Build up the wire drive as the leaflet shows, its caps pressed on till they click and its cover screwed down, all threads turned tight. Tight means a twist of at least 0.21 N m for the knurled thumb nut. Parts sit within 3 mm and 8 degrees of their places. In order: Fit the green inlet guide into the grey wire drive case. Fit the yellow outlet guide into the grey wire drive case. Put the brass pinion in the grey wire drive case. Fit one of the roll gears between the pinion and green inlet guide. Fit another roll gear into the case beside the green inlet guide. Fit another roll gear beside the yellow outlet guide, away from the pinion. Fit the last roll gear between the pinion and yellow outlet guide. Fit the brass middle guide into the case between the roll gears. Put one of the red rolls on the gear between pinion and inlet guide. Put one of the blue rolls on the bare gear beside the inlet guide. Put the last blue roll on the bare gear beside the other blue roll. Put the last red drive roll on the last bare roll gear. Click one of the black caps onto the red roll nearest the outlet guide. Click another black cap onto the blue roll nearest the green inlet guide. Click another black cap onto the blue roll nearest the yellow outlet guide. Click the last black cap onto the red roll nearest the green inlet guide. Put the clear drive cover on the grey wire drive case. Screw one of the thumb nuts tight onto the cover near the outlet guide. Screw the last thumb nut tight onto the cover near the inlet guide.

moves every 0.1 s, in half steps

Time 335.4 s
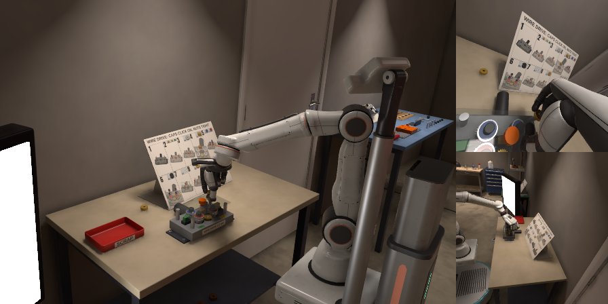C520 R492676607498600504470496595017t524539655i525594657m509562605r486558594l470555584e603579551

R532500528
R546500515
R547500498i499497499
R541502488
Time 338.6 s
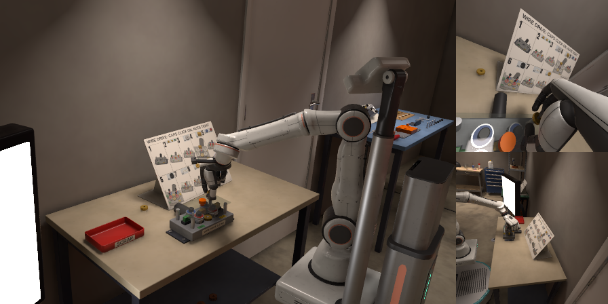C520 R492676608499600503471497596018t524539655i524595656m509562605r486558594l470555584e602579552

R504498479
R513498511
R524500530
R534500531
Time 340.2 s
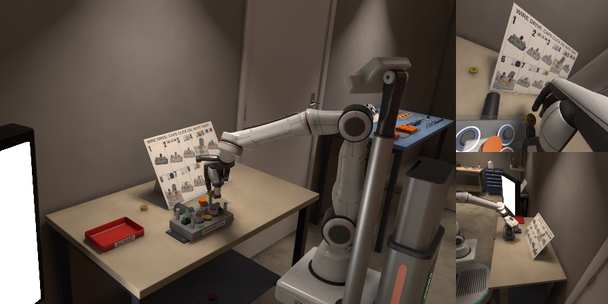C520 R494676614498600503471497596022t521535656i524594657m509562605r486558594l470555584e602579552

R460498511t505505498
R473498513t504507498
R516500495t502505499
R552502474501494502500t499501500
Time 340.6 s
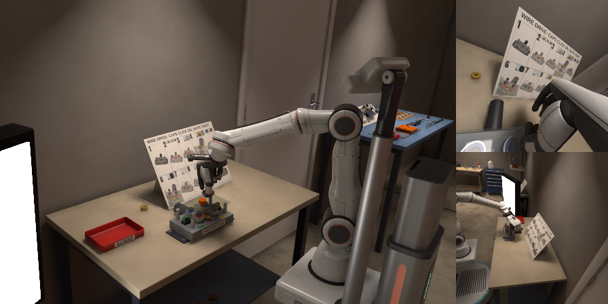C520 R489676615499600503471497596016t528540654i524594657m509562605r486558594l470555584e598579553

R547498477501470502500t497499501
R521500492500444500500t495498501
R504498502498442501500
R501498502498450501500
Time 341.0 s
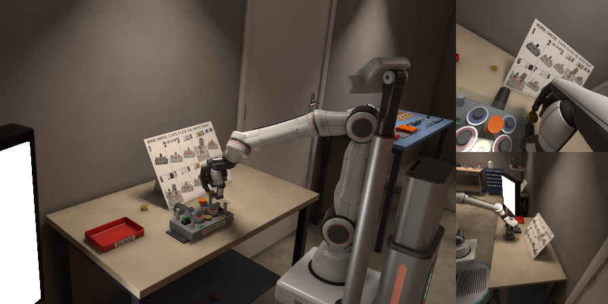C520 R495676612498600503446497584018t525539655i524594657m509562605r486558594l470555584e609579549

R501496502499456503500
R501498502501458502500
R502498503501462502500
R501496502499464503500
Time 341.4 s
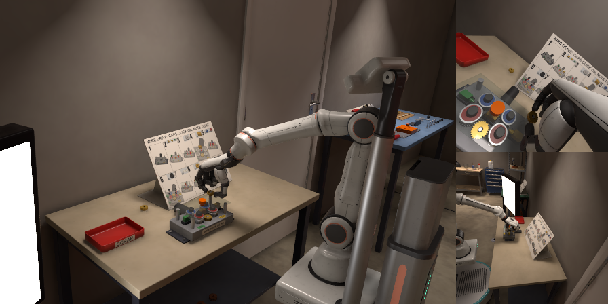C520 R495676612498600502420497560018t524539655i524594657m509562605r486558594l470555584e611579548

R499496503499466503500
R499498503498466501500
R501500502498464501500
R501500502499462503500
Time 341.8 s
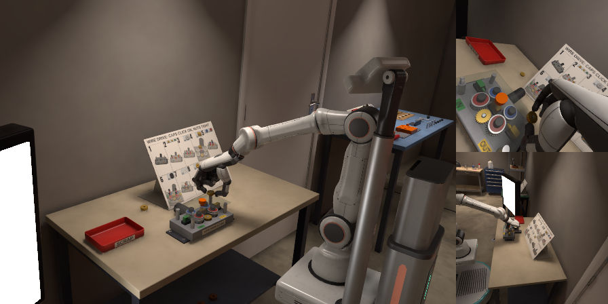C520 R495676612497600501407497536018t524539655i524594657m509562605r486558594l470555584e609579548

R501498502499460503500
R499498503498464501500
R499498503498480501500
R500498500
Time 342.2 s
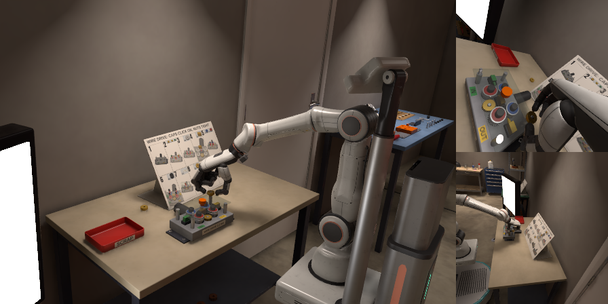C520 R494676612496600500401497513018t524539655i524594657m509562605r486558594l470555584e605579551

hold
hold
Rt500505500i500496500
Rt500506500i500495500
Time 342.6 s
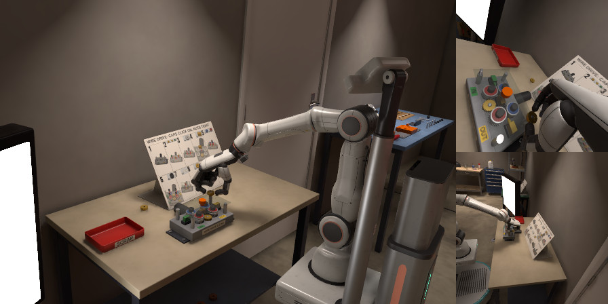C520 R494676612496600500401496514015t524541655i524593657m509562605r486558594l470555584e605579551

Ri500495500
Rt500498500i501495500
Rt500499499i500498499
Rt501507496i502492496m500500497r500500498l500500498
Rt501514494i502487493m500499495r500500496l501500496
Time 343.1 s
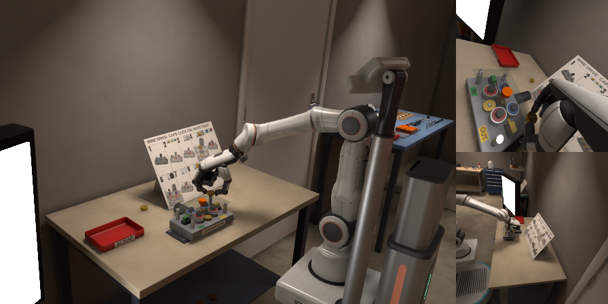C520 R494676612496600499401496514012t524542654i525589656m509562605r486558593l470555584e605579551

Rt501510496i502491495r500500496l501501496
R503498501500506500500t501508497i501492496m500500495r500500496l501501496
R503498501500520500500t501509497i502490496m500500495r500500496l501501496
R503498498502534499500t501511496i502489495r500500496
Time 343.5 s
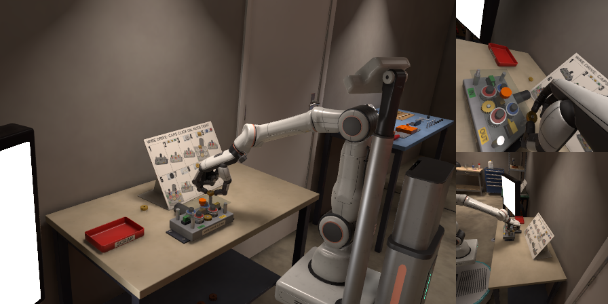C520 R494676612497600499402497521010t524543654i525588656m509561598r486557588l470557579e606579550

R503496498502540499500t501514495i502487494m500500496r500501496l500501497
R502496499500538500500t503515494i503485493m500500496r500501496l500501497
R502498499500536500500t504515494i503484493m500500496r499501496l500501497
R502498499502536499500t505518493i503482492m500501496r499501496l500501497
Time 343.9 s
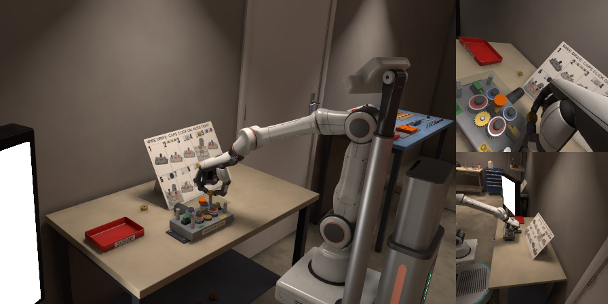C520 R495676612497600500412497547009t522544654i526587655m509561593r486558583l470558575e610579548

R503498498502536499500r499501497
R503498498502536499500m500502498r500502498l500501498
R503498498502538499500
R503498498502544499500
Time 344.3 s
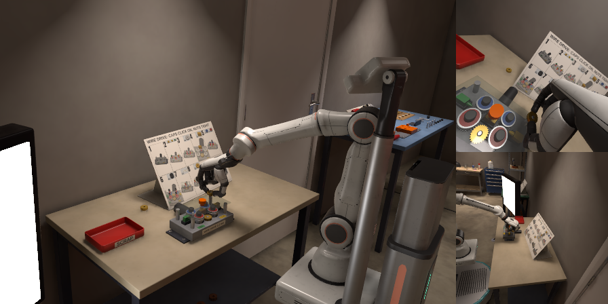C520 R495676612497600501425497566009t521545654i525587656m509563590r486560580l469559572e611579548

R503500498502548499500
R503500498501552497500
R503500498499556498500
R504500500501558497500t508517493r499501499
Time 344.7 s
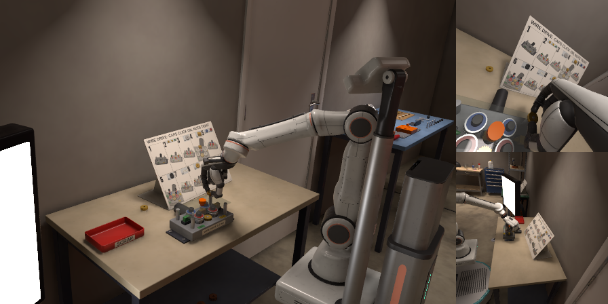C520 R495676612498600502458497591009t520545654i525588657m509563589r486560580l469559572e607579550

R504500500501558497500
R504500500501558497500
R506500499499554498500
R503500498499534498500
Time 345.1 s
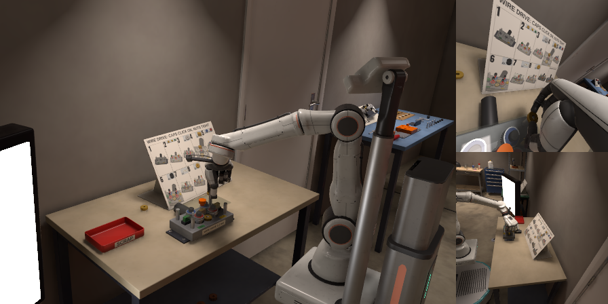C520 R495676612499600504497496600009t519545654i526587657m509563589r485561579l469559572e596579553

Rt511518493r500501500
hold
R505500497499504498500
hold
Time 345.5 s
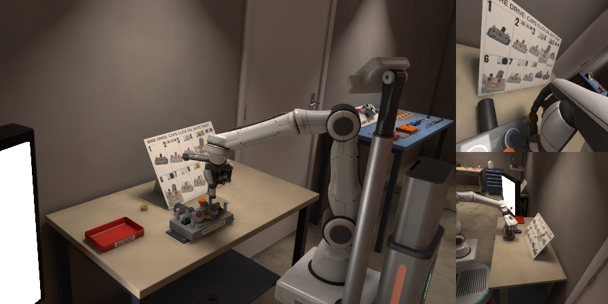C520 R495676612500600503502497600009t518545654i526588657m509563589r486561579l469559572e594580553

hold
R506500499500522500500t513518493
R506502499500538500500
R505502497502530499500
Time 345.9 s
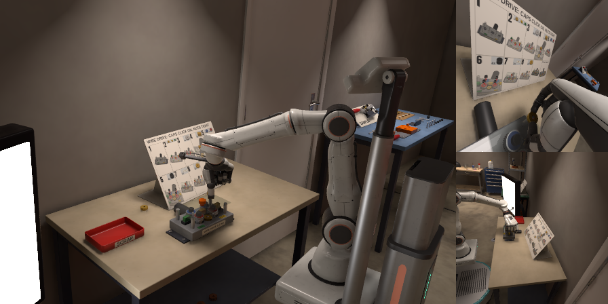C520 R495676612500600503515497599010t518544654i526588657m509563589r486561579l469559572e590580554

hold
hold
R494500501499502498500
hold
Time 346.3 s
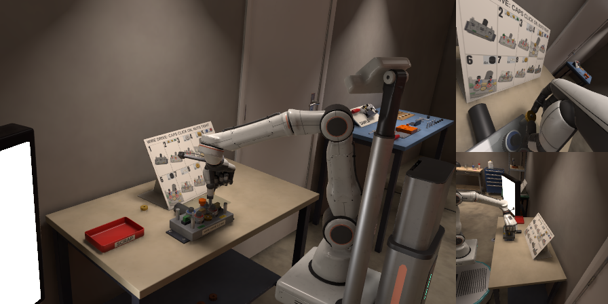C520 R496676612501600503521497598009t522545654i525587656m509563589r486561579l469559572e589580554

hold
R495500499500518500500
R495502499500534500500
R492502498499526498500
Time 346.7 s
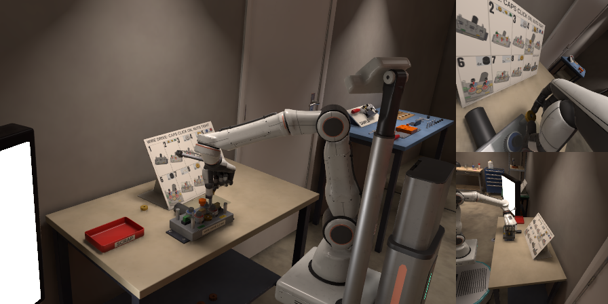C520 R496676612500600503533497594009t522545654i525587656m509563589r486561579l469559572e586581555

R493502500t511518493i503483491
hold
hold
R496502498499524498500
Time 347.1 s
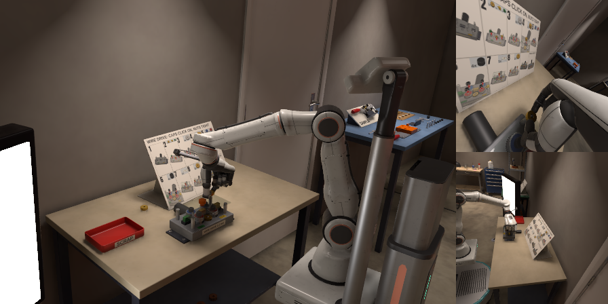C520 R496676612501600503537497593009t527545654i525588656m509563589r486561579l469559572e584582556

R496502498499544498500t505517493
R496502498501532497500
R499502498499512498500
hold
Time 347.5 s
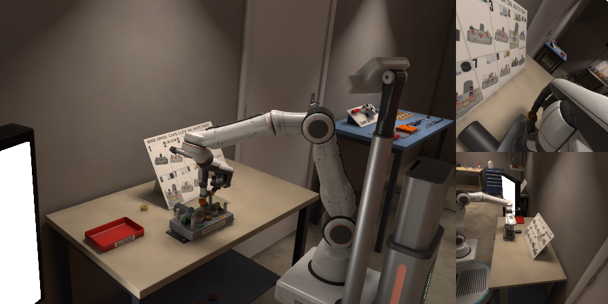C520 R495676612502600503555497583009t525545654i525588656m509563589r486561579l469559572e577584557

R501502497499502498500
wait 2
Rt505513495i502486493
Rt502504499i501495498
Rt500499500i500500501
Rt500499500i500501500
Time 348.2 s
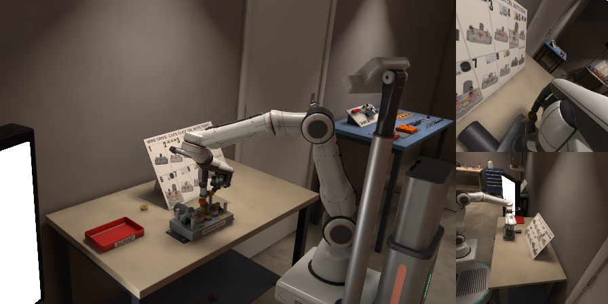C520 R495676612502600503556496583010t524545654i525589657m509563589r486561579l469559572e576584557

Rt501498500i500501500
Rt501498500i500501499
Rt500493501i499505499m500499502r500499502l500499502
Rt499494500i499506499m500499508l501496504
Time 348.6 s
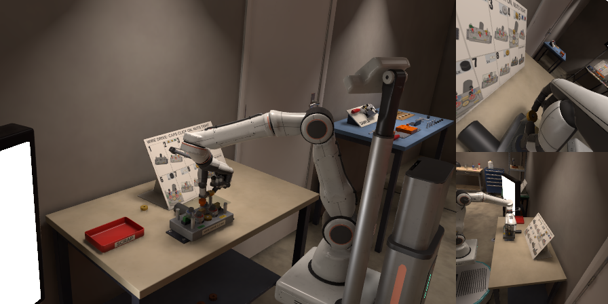C520 R495676611503600503556496583016t525541654i525593656m509563590r486561580l469559572e576584557

Ri499505500m500499508r500497508l500499506
Rt500499500i500501500m500500509r500498505l501499504
R501496502m500500508r500496506l501499508
R500480500i500499500m500500507r500497505
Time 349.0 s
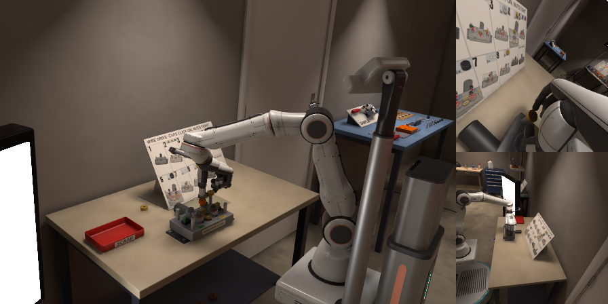C520 R495676611503600503556496583021t524537654i524597656m509562601r486557587l469556579e576584557

R496464493l501499505
R477466472r500500503
R455478450500498500500r500501502
R441490442498482497500l500500501
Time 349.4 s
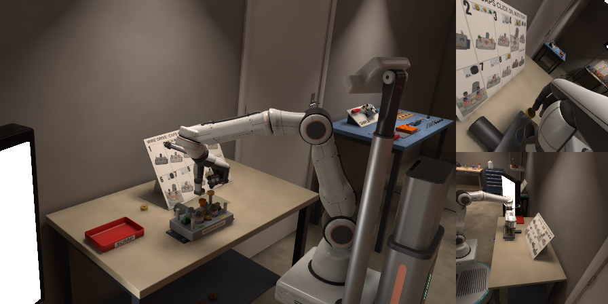C520 R490670606502600503556496583021t524537654i524596656m509562605r486556592l470555584e573585556

R437496444497466495500r500501502
R434500450495454496500
R434500458495450496500r500501501
R428498468495446496500
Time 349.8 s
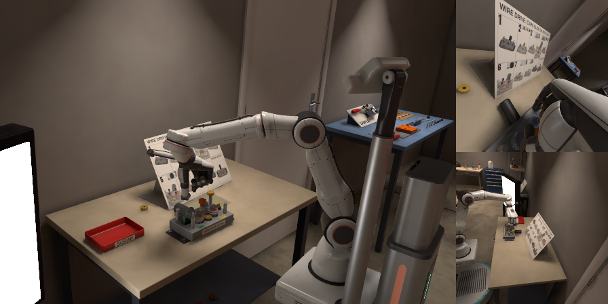C520 R475670595507600502528496596021t524537654i524596656m509562605r486557594l469555585e568587553

R427498478497448495500
R423502487497448495500
R421504495497446495500
R423506508500448496500
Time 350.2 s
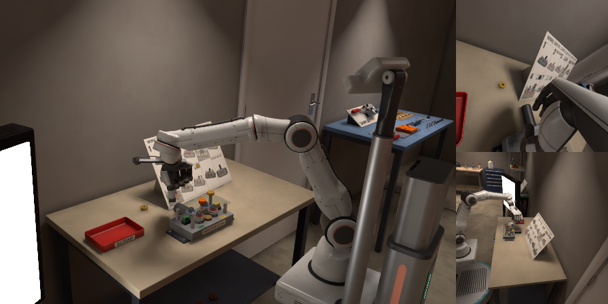C520 R461670592513599503494498600021t524537654i524596656m509562605r486557594l469555585e561591553

R427508517501448497500
R429512525501446497500
R434514534501448497500
R438518541503448498500
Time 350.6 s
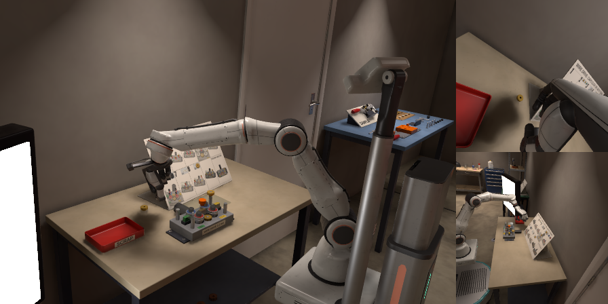C520 R443673597517598509452500588021t524537654i524596656m509562605r486557594l469555585e555595555

R442524543503448498500
R447532545504448500500
R453540546504454500500
R463552540504470502500
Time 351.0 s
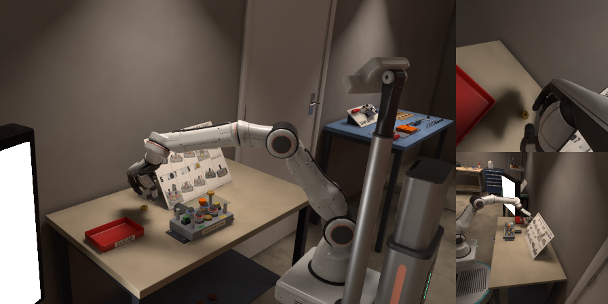C520 R431680606517597518423502564021t524537654i524596656m509562605r486557594l469555585e550599560

R476558535500488504500
R494536538
R506510545
R508496534
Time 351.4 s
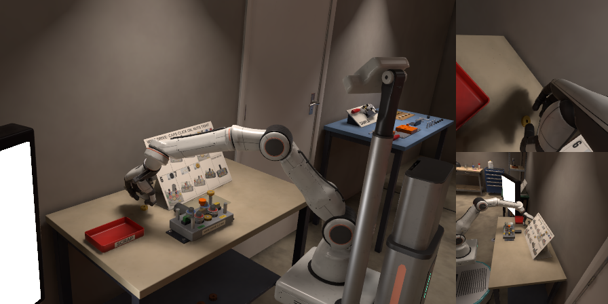C520 R428689615515597519420501560021t524537654i524596656m509562605r486557594l469555585e547602564

R505498513
hold
hold
R505514501
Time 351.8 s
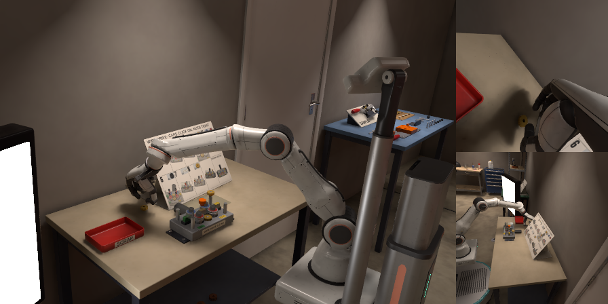C520 R429689616515597519420500560021t524537654i524596656m509562605r486557594l469555585e547602565

R508530502
R508534502
R504524500
R503522501
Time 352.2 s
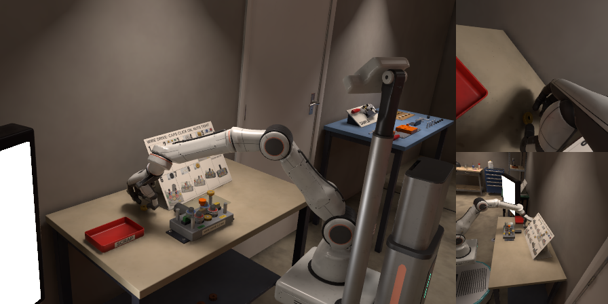C520 R430695616515597519420500560021t524537654i524596656m509562605r486557594l469555585e547602565

R503520501
R503512501
hold
hold
Rt500503500i500498500
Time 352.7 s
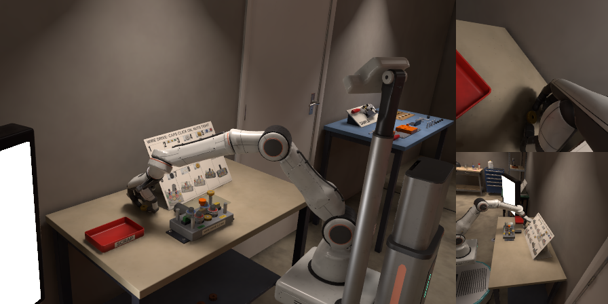C520 R430698617514597519420500560021t524537654i524596656m509562605r486557594l469555585e546603565

Rt500505500i500496500
Ri500496500
Ri500496500
Ri500496500
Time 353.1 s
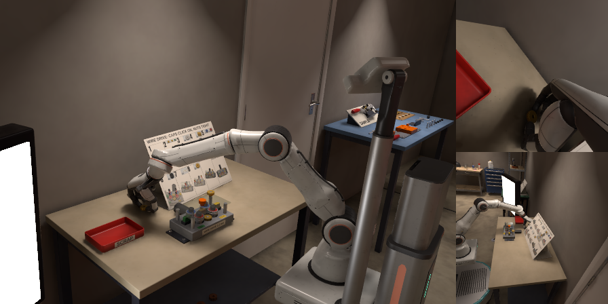C520 R430698616514597519420500560014t524542654i524593656m509562605r486557594l469555585e546603565

Rt500502500i500496500
Rt500502500i500496500
Rt500498500i501495500
Rt500501499i500498499r500500499l501500499
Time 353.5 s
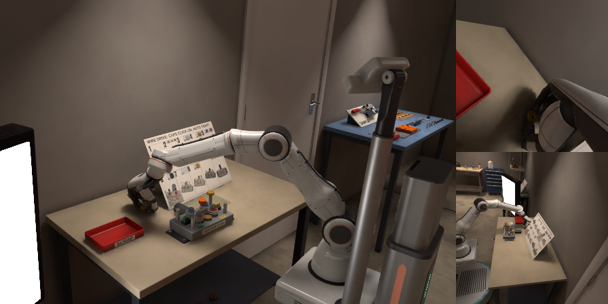C520 R430698617514597519420500560013t524541655i525588657m509562605r486557594l470555585e546603565

Rt501505498i501495498m500500496r500500496l501501496
Rt501510497i501494497
Rt501508497m500500495r500500496l501501496
Rt501509497i501492497m500500495r500500496l501501496
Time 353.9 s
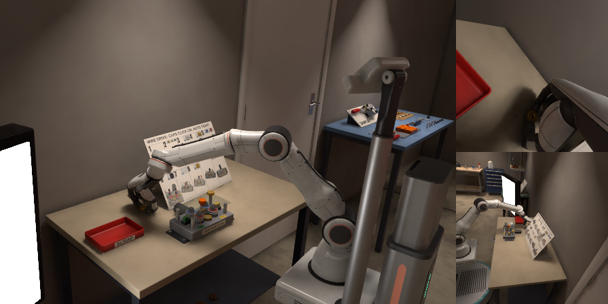C520 R430698616514597519420500560010t524544654i525588656m509562600r486557589l470556580e546603565

Rt501506498i501495498r500500496
Rt500503499i500497499m500500496r500501496l500501497
Rm500500496r500501496l500501497
Rt500503499m500500496r500501496l500501497
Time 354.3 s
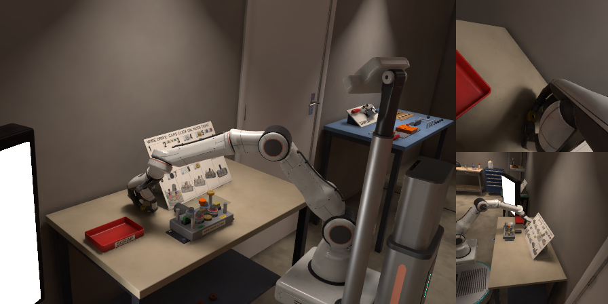C520 R430698616514597519420500560011t524543654i525588656m509562594r486558584l470558576e546603565

Rm500500496r499501497l500501497
hold
Rm500502498r499502499
hold
hold
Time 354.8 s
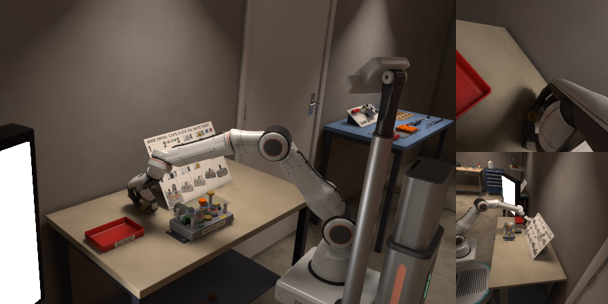C520 R430698616514597519420500560012t524543654i525588656m509564590r486560581l469559573e546603565

R503490501
R502484499
R490486487
R477494472
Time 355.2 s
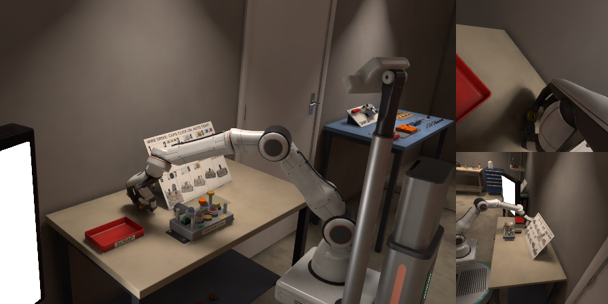C520 R428696615514597519420500560012t524543654i525588656m509564590r486560581l469559573e546603565

R470498464t501504499r500501499
R476496470t501505498i501495498m500500499
R501490481t501506498i501494498r500501498l500501499
R526486494t501507498
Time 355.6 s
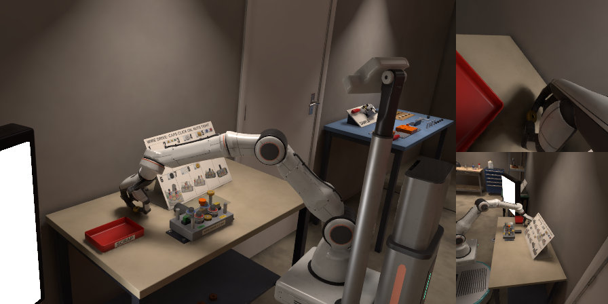C520 R425696609515597519420500560011t525543654i525588656m509564590r486560580l469559573e543606563

R539486503t501508498i501493497
R532494502t501509497i501492496r500501499
R519498501t501508497
R507498500t501505498i501495498m500500499
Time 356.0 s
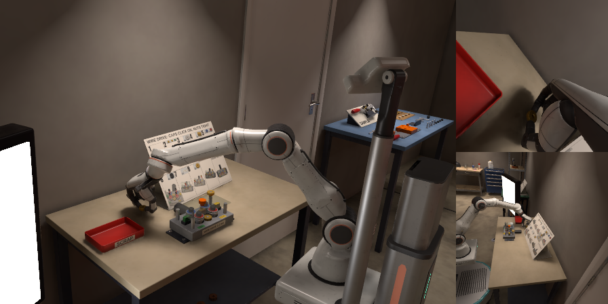C520 R430695609514597519420500560011t525544654i525588656m509564590r486561579l469560572e548601562

Rt500503499i500497499
hold
Rm500500501r500500501
R503504501
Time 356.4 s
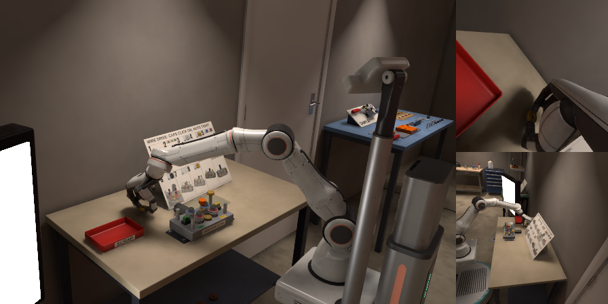C520 R430695610514597519420500560012t524543654i525588656m509564589r486561580l469560572e548601562

R502510499503500501500
R503512501
R502510499
R503506501
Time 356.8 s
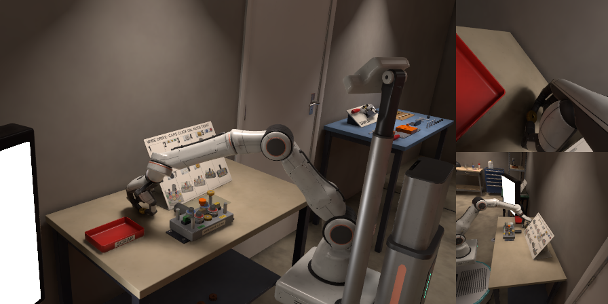C520 R430698610514597520420499560012t524543654i525588656m509564590r486561580l469560572e547601562

R503504501
R503500501
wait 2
Rt500502499i500498499
Rt500500501i500499500
Rt500499500i500501500
Rt500498500i500502500
Rt500498500i500503500
Rt500497500i500503500
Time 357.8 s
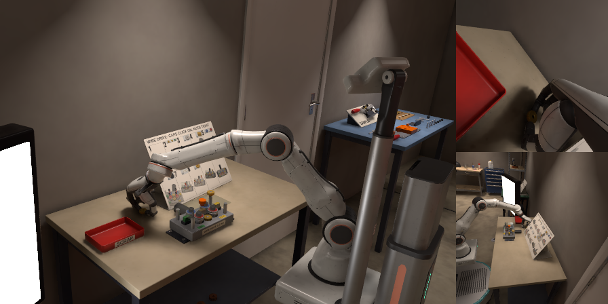C520 R430698610514597520420499560014t524541654i525590656m509564590r486561580l469560572e547602562

Rt500494501i499507501m500499506r500499502l501497503
Rt500494501i499507501m500499508r500497508l500498504
Ri499506501m500500508r500499506l501497508
Rt500497500i499504501m500500508r500499503l500500505
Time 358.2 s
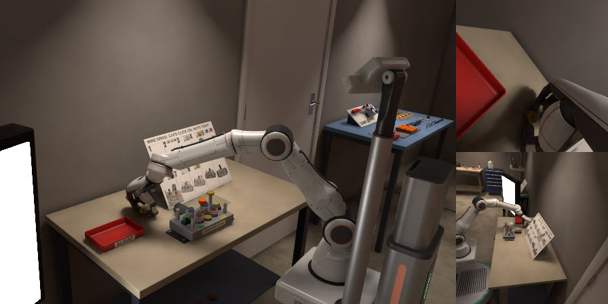C520 R430698610514597520420499560022t524536655i524597656m509563597r486559587l469557577e547602562

R503492501498498501500m500499507r500500503l501500503
R503476501497494502500m500499505l500500502
R504466502491486505500t500502500i500499500m500499503r500500503l500500502
R506468503484476509500t500503500i500497500r500500503l500500502
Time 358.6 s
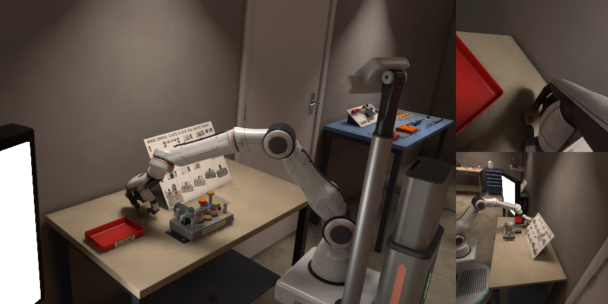C520 R430695609512598518417500555025t524534655i523599657m509562605r486559589l469556582e550599563

R507474508479468512500l501500502
R505476509477468511500r500499502
R504476507477470509500r500499502l501499501
R501478506480474509500i500500499l500499501
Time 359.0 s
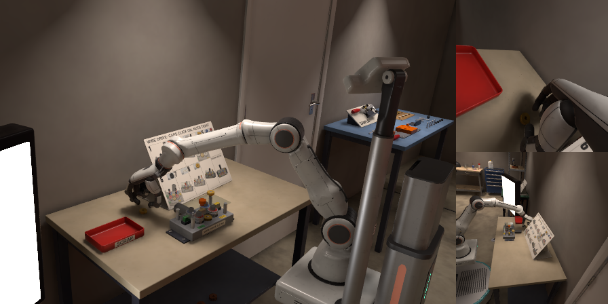C520 R430690610503600505406501534021t524537655i524596657m509561605r486558592l470556584e555596568

R500486504
hold
hold
R503498501
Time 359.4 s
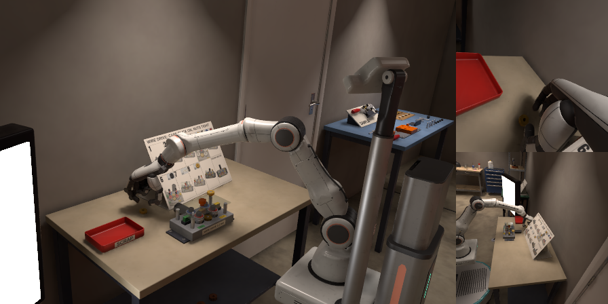C520 R430689610500600500404500529021t524537655i524596656m509562605r486557593l469555584e556596569

R502504499t500501500i500499500l501500500
R500520496t500503499i500497499m500500498r500500499l501500499
R500534493t500501500i500499500m500501500r500500501l501500500
R501532495t500503499i500497499m500500499r500500499l500500499
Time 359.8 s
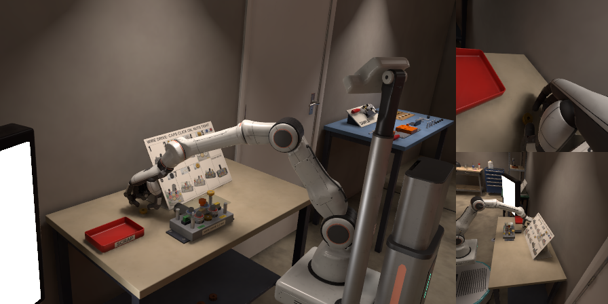C520 R430694609500600500404500529018t524539654i524595656m509562605r486557593l470555584e555597570

R502524499t500499501i500500501m500500501r500500501l500500501
R503522501t500499500
R503518501
R502508499
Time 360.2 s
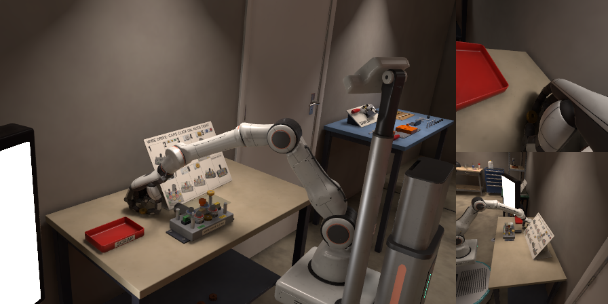C520 R430699609500600500404500529019t524538654i524594656m509562605r486557594l470555585e554598570

hold
R503498501
hold
Rt500505500i500496500
Ri500495500
hold
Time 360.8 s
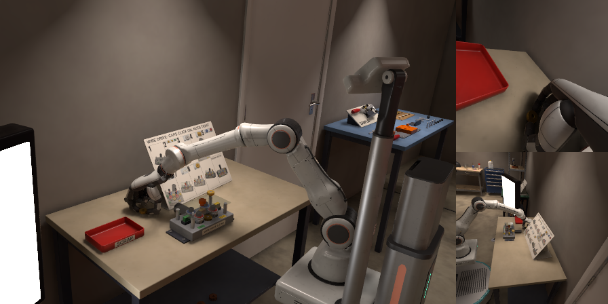C520 R430699609500600500404500529014t524542654i524592657m509562605r486557594l470555585e554598570

Rt500498500i501495500
Rt500500499i500498499l500500499
Rt501504498i501495497m500500496r499500496l500501497
Rt501509497i501493496l501501496
